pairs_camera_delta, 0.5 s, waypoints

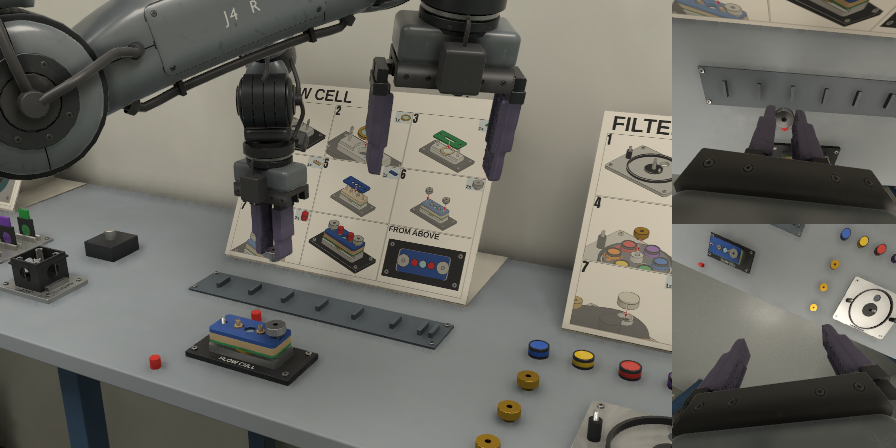R 86 -57 701, -9 85 52, 99 5 9, 94. L -88 31 1134, 2 93 36, 81 19 -55, 24. Base. Camera 521, -3 -93 -36

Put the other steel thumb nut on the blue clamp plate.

R: position x=+0 y=+0 z=+0 | L: position x=-26 y=+24 z=-56 rotation rx=-1.7 ry=-59.8 rz=-23.0 grip=-5 | base forward=+0 left=+0 turn_left=+0.0
